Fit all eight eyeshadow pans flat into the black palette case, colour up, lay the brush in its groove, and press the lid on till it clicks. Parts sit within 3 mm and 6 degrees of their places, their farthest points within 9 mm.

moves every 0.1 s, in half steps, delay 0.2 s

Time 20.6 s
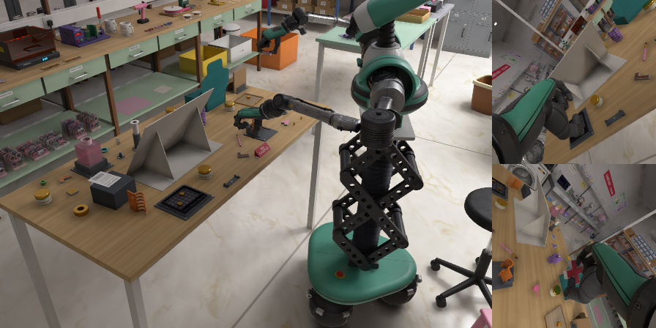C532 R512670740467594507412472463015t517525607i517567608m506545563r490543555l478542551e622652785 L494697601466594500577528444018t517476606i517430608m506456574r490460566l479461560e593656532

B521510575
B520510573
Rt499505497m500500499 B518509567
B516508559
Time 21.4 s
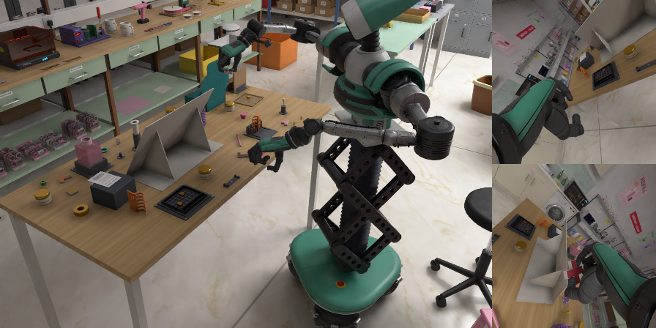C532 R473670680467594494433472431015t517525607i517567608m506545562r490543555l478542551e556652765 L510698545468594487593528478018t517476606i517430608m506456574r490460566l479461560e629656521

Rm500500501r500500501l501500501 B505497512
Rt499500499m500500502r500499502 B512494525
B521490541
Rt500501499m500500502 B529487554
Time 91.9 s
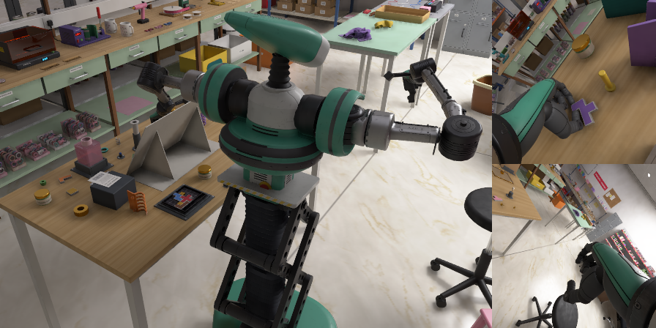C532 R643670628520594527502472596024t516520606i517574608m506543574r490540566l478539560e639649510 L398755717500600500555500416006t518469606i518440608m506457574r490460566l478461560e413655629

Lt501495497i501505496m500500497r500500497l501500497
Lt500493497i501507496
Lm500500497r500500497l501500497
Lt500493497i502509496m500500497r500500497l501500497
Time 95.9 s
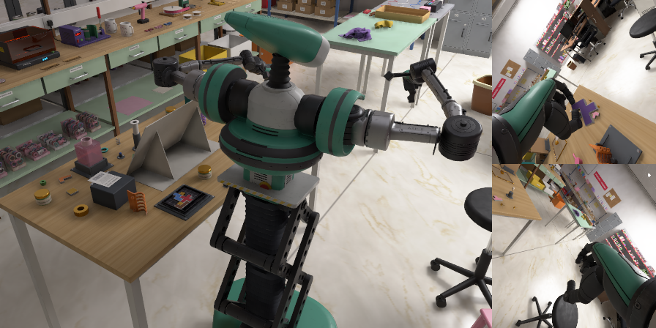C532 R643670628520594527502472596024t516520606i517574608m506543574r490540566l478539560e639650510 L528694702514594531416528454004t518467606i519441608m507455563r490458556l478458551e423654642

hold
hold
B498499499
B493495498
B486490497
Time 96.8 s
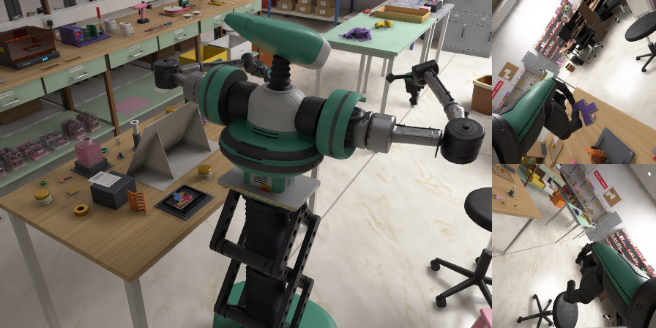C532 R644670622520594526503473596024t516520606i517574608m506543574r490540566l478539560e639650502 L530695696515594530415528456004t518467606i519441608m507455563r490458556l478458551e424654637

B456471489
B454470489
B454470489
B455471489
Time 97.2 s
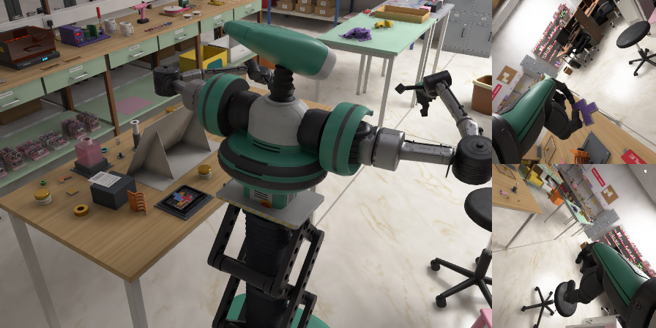C532 R646670597521594526505473596024t516520606i517574608m506543574r490540566l478539560e638650479 L535695674516594530414528458004t518467606i519441608m507455563r490458556l478458551e427654619

B457472490
B461474491
B466477492
Lt502494497r500499500 B471481493
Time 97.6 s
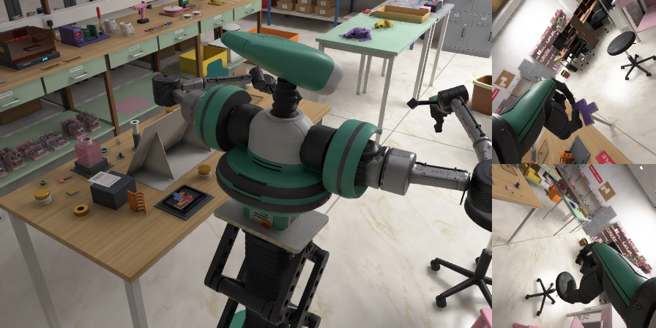C532 R649670569522594525508472596024t516520606i517574608m506543574r490540566l478539560e637650452 L540694650517594530412528461004t518467606i519441608m507455563r490458556l478458551e430654599

B478486494
B486491496
B494496498
B494498498
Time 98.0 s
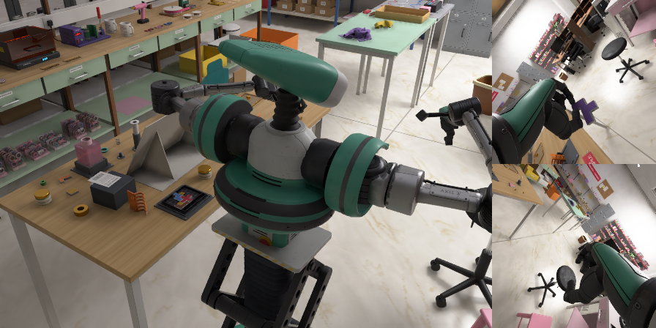C532 R650670551523594525510472595024t516520606i517574608m506543574r490540566l478539560e635650434 L542694634518594530412528463004t520468607i519441608m507455563r490457556l478458550e432654586

B486495495
B473490491
B462486488
B453484485
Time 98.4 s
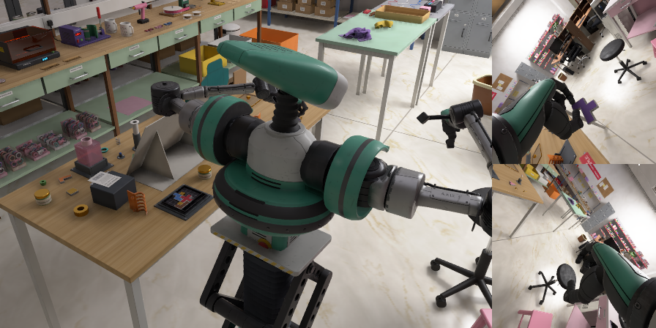C532 R650670548523594524511473596024t516520606i517574608m506543574r490540566l478539560e634650429 L543696632518594529411528463004t520468607i519441608m507455563r490457556l478458550e432654583

B447482483
B443480481
Lt499493496 B442480480
B444481481
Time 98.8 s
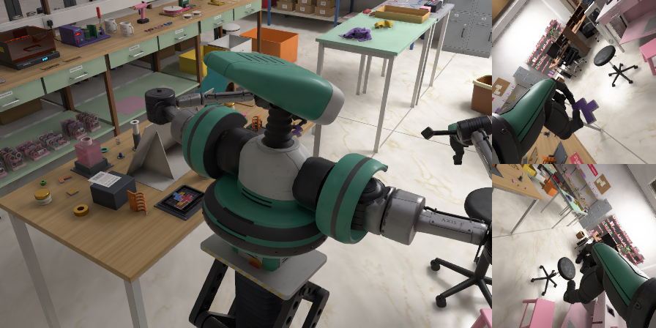C532 R646670521524594524515472595024t516520606i517574608m506543574r490540566l478539560e625650405 L543694610519594529410528468004t520468607i519441608m507455563r490457556l478458550e430654567

B448482483
B454484485
B462487487
B472490490
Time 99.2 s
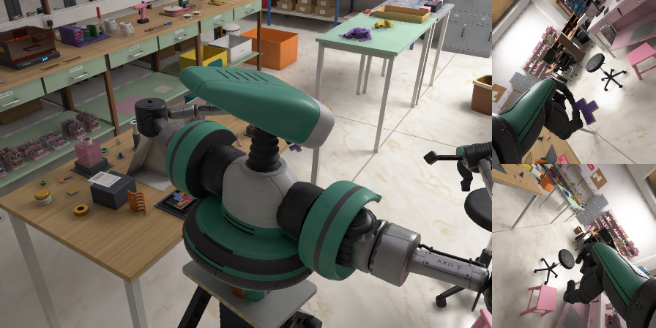C532 R640670490525594522521472594024t516520606i517574608m506543574r490540566l478539560e613650375 L542694584521594528408528473004t519468607i519441608m507455563r490457556l478458550e427654548

B484494494
B493498497
B490501497
B478503493
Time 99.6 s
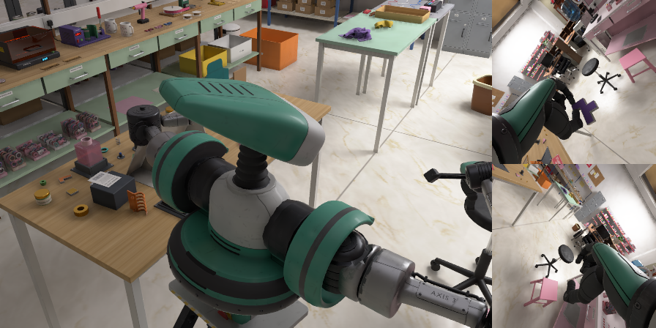C532 R635669473526594522523472593024t516520606i517574608m506543574r490540566l478539560e605650360 L540694570522594527407529475004t519468607i519441608m507455563r490457556l478458550e425654538

B464505489
B453506485
B443507482
B438508480
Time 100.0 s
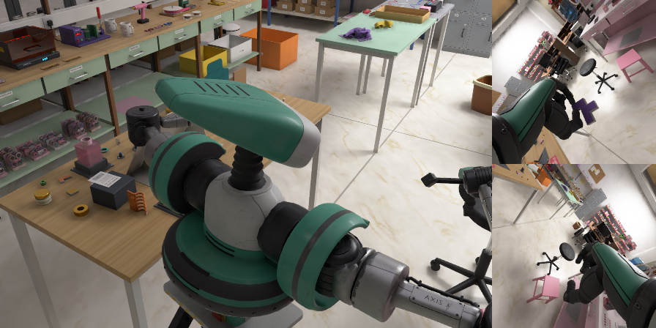C532 R632671468525595520525473593024t516520606i517574608m506543574r490540566l478539560e597650353 L539696567521594526407527477004t519468607i519441608m507455563r490457556l478458550e420654534

B436508480
B438508480
B442508481
B449507483
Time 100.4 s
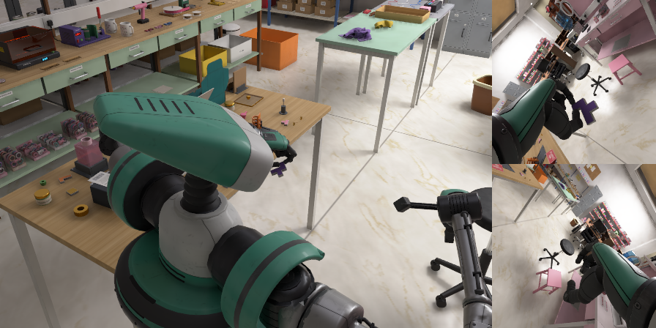C532 R612670442527594520530472591024t516520606i517574608m506543574r490540566l478539560e573650331 L524694546524594525406528482004t519468607i519441608m507455563r490457556l478458550e406654522

B458505487
B470504490
B483502494
B493502497
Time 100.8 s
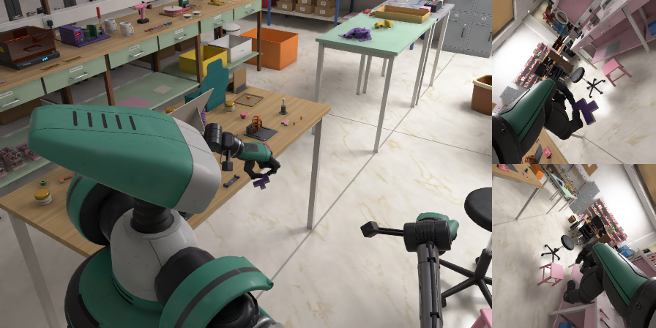C532 R593669423529594518535472589024t516520606i517574608m506543574r490540566l478539560e550650313 L511694531525594524405529487004t519468607i519441608m507455563r490457556l478458550e393654513

B492504498
B484509494
B474514490
B465519488
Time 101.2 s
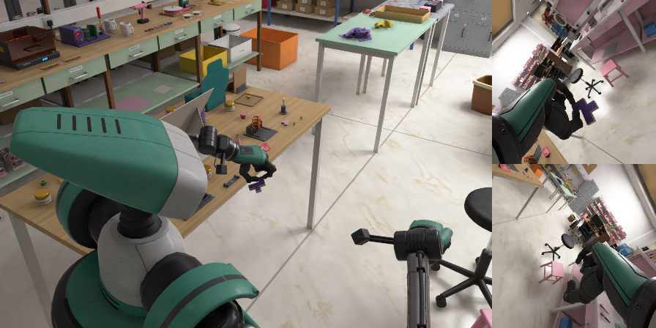C532 R591670419528594518536473589024t516520606i517574608m506543574r490540566l478539560e544650310 L510695528525594524405528488004t519468607i519441608m507455563r490457556l478458550e389654511

B458522486
B454525483
B452526482
B451527482
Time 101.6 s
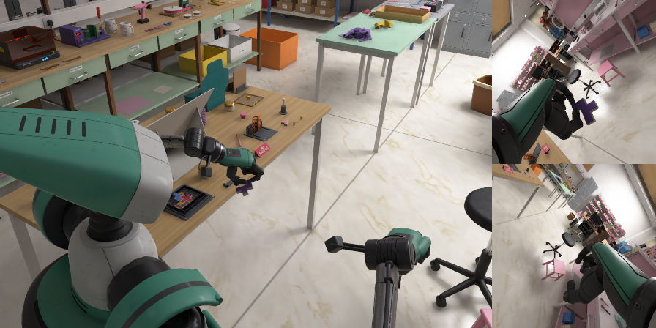C532 R575670411529594517539472588024t516520606i517574608m506543574r490540566l478539560e525650304 L498694523526594523404528492004t519468607i519441608m507455563r490457556l478458550e378654510

B452527482
B454525483
B458522485
B464519487
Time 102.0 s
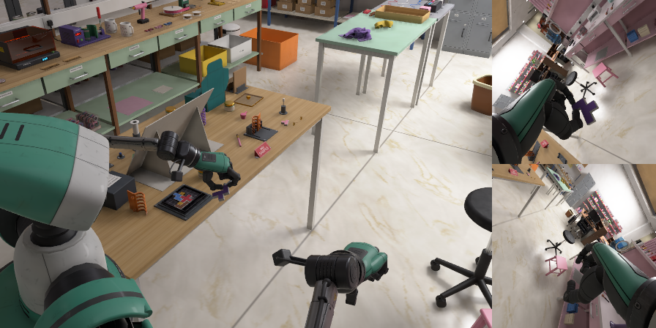C532 R553670401530594515544472586024t516520606i517574608m506543574r490540566l478539560e497650296 L482695517527594521404528497004t519468607i519441608m507455563r490457556l478458550e361654510

B472516489
B481511493
B490505496
B496503498
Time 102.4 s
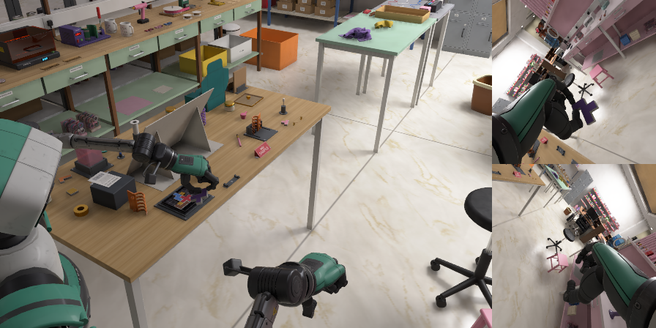C532 R534669393531594514547472584024t516520606i517574608m506543574r490540566l478539560e475650291 L468694512528594520404529501004t519468607i519441608m507455563r490457556l478458550e348654511

B495507497
B491514494
B485520491
B480527488
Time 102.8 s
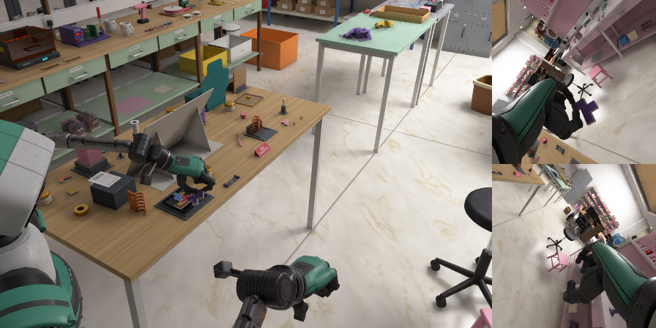C532 R532670392530594514548472583024t516520606i517574608m506543574r490540566l478539560e470650291 L467695512528594520404528502004t519468607i519441608m507455563r490457556l478458550e345654512

B476532486
B474536484
B473538482
B472540481
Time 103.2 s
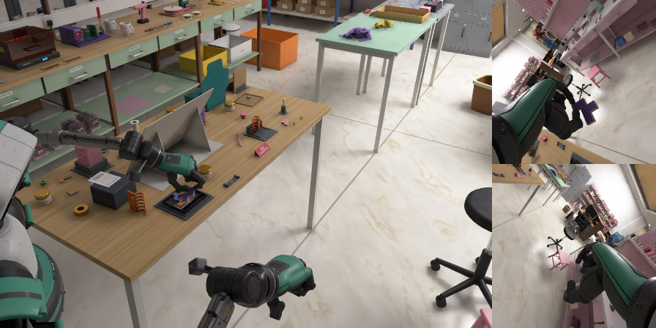C532 R519670393531594513551472582024t516520606i517574608m506543574r490540566l478539560e455650294 L458694514529594519404528505004t519468607i519441608m507455563r490457556l478458550e337654518

B471540482
B472539483
B474537483
B476533485
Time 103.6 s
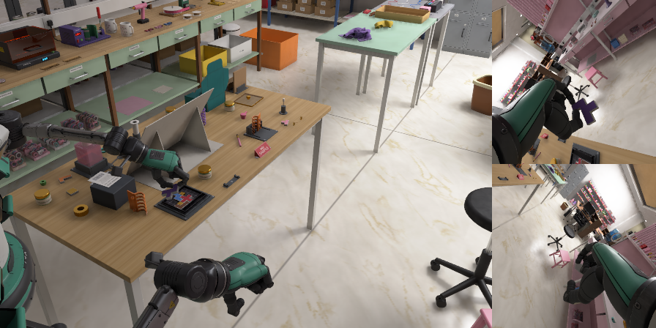C532 R500670395532594511555472579024t516520606i517574608m506543574r490540566l478539560e431650299 L446695519530594517405528510004t519468607i519441608m507455563r490457556l478458550e325654529

B479528487
B483523490
B488517492
B493510495
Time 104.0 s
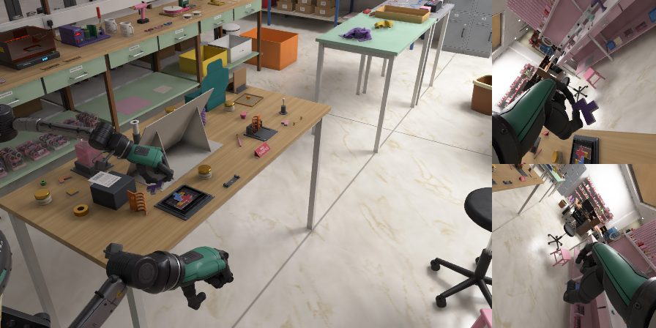C532 R483669397532594509559472576024t516520606i517574608m506543574r490540566l478539560e410650304 L435695524531594516405529514004t519468607i519441608m507455563r490457556l478458550e315654539

hold
B499506499
B497513497
B495523494
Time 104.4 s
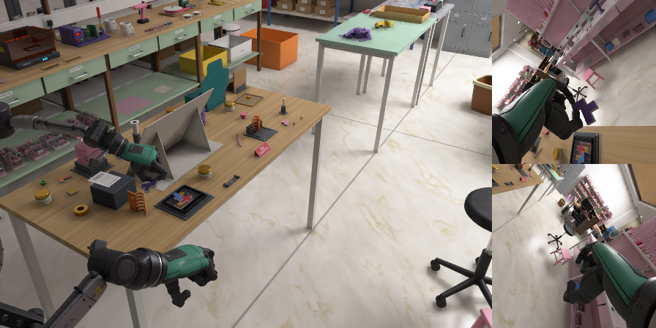C532 R478669398533594509560472575024t516520606i517574608m506543574r490540566l478539560e403650306 L431695526531594515405529516004t519468607i519441608m507455563r490457556l478458550e312654543

B493530492
B492538490
B491543489
B490547487
